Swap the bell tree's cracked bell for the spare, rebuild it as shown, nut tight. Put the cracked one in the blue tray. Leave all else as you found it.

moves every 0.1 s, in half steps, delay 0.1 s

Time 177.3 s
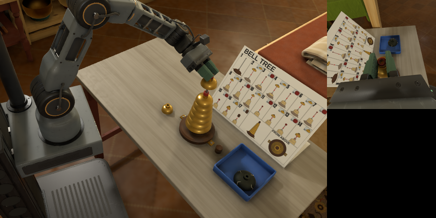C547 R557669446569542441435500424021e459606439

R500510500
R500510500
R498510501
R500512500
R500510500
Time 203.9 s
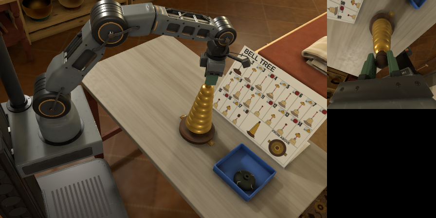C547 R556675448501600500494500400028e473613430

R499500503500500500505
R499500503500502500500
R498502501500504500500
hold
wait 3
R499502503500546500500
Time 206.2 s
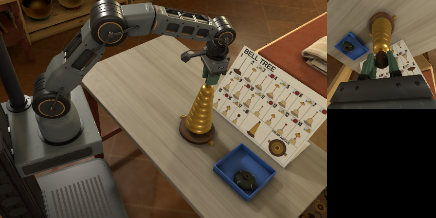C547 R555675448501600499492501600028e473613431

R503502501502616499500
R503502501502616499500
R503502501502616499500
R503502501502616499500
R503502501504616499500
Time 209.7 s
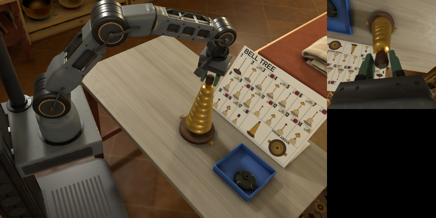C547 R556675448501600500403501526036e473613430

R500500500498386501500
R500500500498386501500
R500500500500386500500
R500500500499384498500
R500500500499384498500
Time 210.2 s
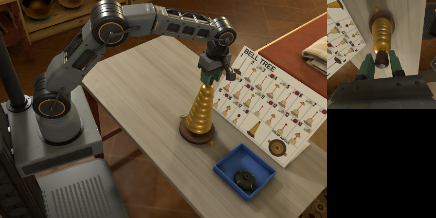C547 R556676448501600500428501431036e473613430

R500498500500386500500
R500500500498392501487
R500500500500428500500
R500500500500468500500
hold
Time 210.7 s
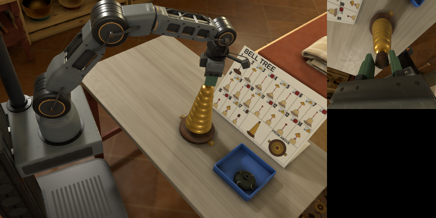C547 R556675448501600500493500400036e473613430

hold
hold
hold
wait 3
R501500502500546500500
R501500502500592500500
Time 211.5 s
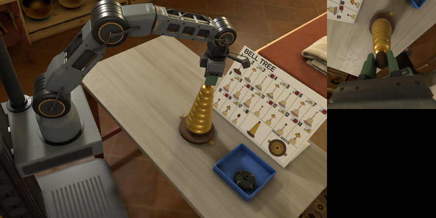C547 R556675448501600500483500402028e473613430

R501500502502614499500
R499500503502614499500
R501500502502616499500
R499500504502616499500
R499500504502616499500
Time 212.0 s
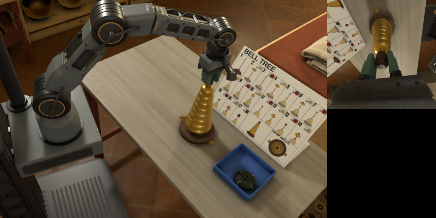C547 R556675447501600499407501464028e473613430

R499500504502616499500
R501500504502616499500
R501500504502616499500
R501500504502616499500
R501500504502616499500
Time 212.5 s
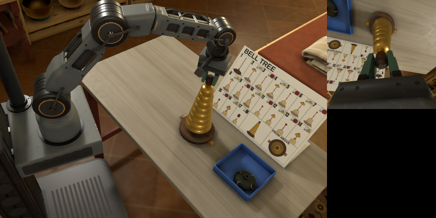C547 R555675447501600499421501561028e473613431

R501500504502616499500
R503500503502616499500
R503500503502616499500
R503500501504616499500
R503500501504616499500
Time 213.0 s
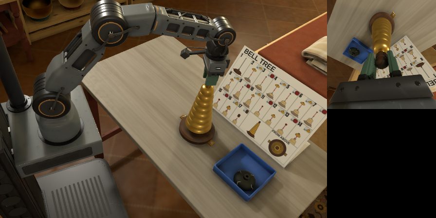C547 R555676448501600499512501599028e473613431

R503500501502616499500
R503500501502616499500
R503500501502616499500
R503500501502616499500
R503500501502616499500
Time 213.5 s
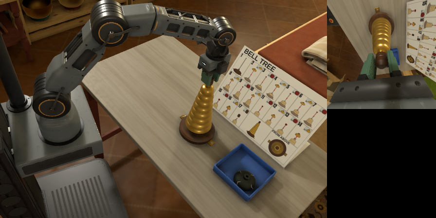C547 R555676448501600499591500541028e473613431

R502500499502616499500
R502502499502616499500
R502502499502616499500
R502502499502616499500
R500502500500614500500
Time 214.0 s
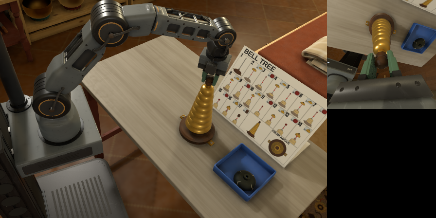C547 R556676448501600500581499442028e473613430

R500502500500608500510
R500502500500572500508
R500500500500524500500
R500500500500462500500
R500500500500414500500
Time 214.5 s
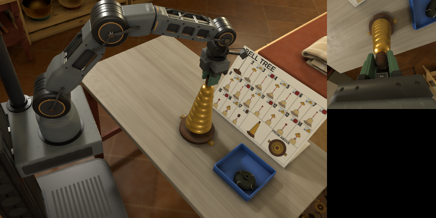C547 R556676448501600500552499414037e473613430

R500500500500390500500
R500500500500384500500
R500500500499384498500
R500500500497384499500
R500500500497384499500
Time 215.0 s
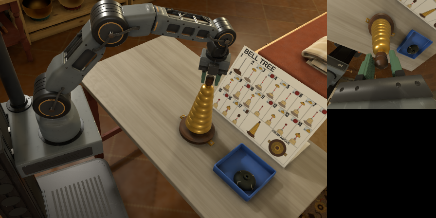C547 R556676448502600500600498498036e473613430

R500500500498384501500
R500500500500386500500
R500500500500386500500
R500500500500386500500
R500500500498384501500
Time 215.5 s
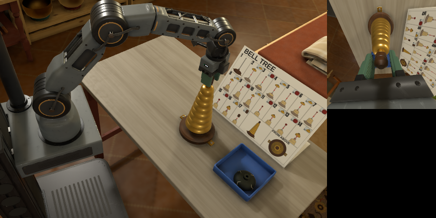C547 R556676448501600500553499585036e473613430

R500500500497386499500
R500500500499386498500
R500500500500386500500
R500500500498384501500
R500500500498384501500
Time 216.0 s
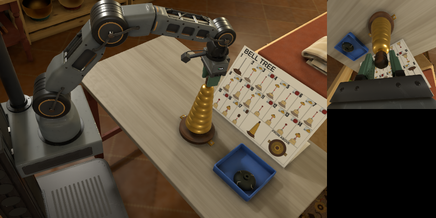C547 R556676448501600500454501589036e473613430

R500500500499384498500
R500500500499386498500
R500500500498386501500
R500498500498386501500
R500500500500386500500
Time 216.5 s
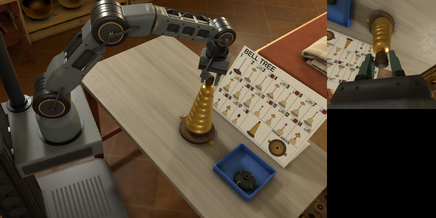C547 R556676448501600500400501506036e473613431

R500500500499384498500
R500500500499384498500
R500500500497386499500
R500500500498386501500
R500500500500384500500
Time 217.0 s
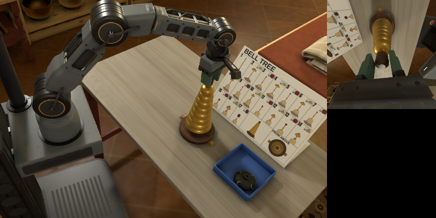C547 R556676448501600500444500417036e473613431

R500500500500392500487
R499500498500430500500
R500500500500470500500
R500500500500492500500
hold
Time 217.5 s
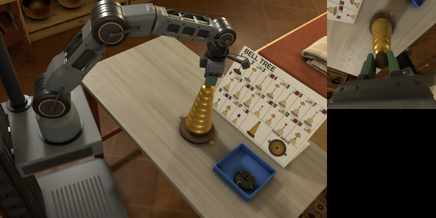C547 R556676448501600500494500400029e473613430

hold
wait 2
R501500502500546500500
R501500502500592500500
R501500502500614500500
R501500502502616499500
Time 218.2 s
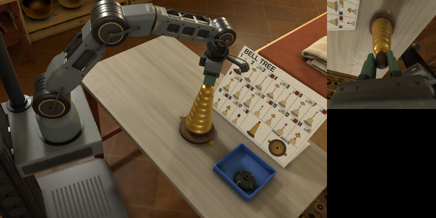C547 R556676448501600500454500411028e473613431

R501500502502616499500
R501500502502616499500
R501500502502616499500
R501500502503616501500
R501500502502616499500
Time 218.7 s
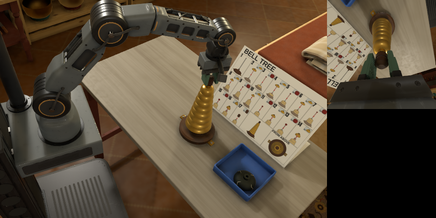C547 R556676448501600500400501493028e473613430

R501500502502616499500
R501500502503616501500
R501500502503616501500
R501500502503618501500
R501500502503618501500
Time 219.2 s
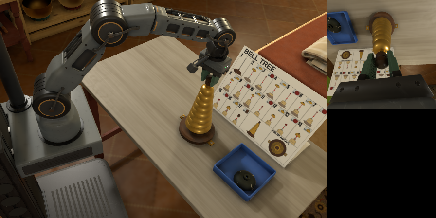C547 R555676448501600500443501582028e473613430

R501500502503616501500
R501500502503614501500
R503500501502616499500
R503500501502616499500
R503500501502616499500
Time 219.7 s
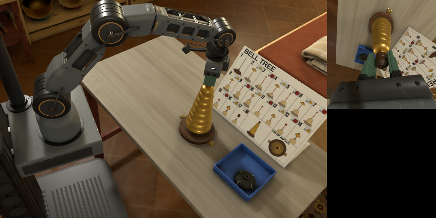C547 R555676448501600499542500591028e473613431

R503500501502614499500
R503500501502616499500
R503500501502616499500
R503500501502614499500
R503500501502614499500
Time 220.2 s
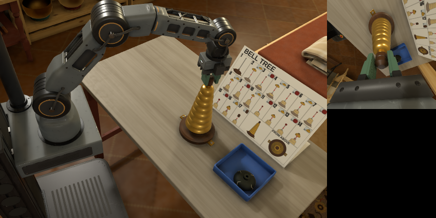C547 R555676448500600499599500510028e474613431

R501500502501616497500
R501500502501616497500
R501500502502616499500
R501500502500608500510
R501500502500572500508
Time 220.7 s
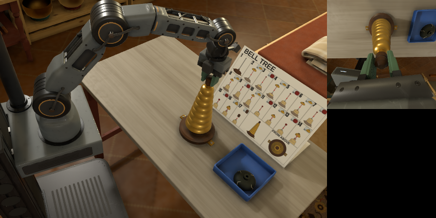C547 R556676448501600500560499420028e473613431

R501500502500524500500
R500500500500462500500
R499500498500412500500
R499500498500388500500
R500500500500386500500
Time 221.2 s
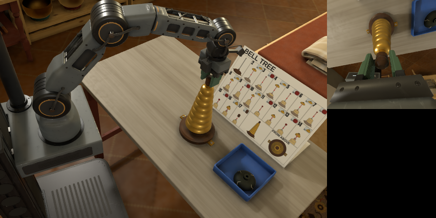C547 R556676448501600500574499433036e473613430

R500500500499386498500
R502500499499384498500
R500500500498384501500
R500500500498386501500
R500500500500386500500
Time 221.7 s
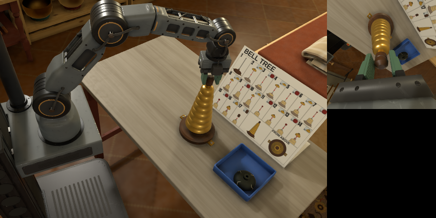C547 R556676448501600500596499529036e473613431

R500500500500386500500
R500500500497384499500
R500500500497384499500
R500500500500384500500
R500500500500386500500
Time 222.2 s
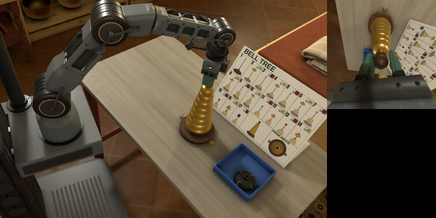C547 R556676448501600500524500597036e473613431

R500500500500386500500
R500498500497386499500
R500500500497384499500
R500500500498384501500
R500500500500386500500
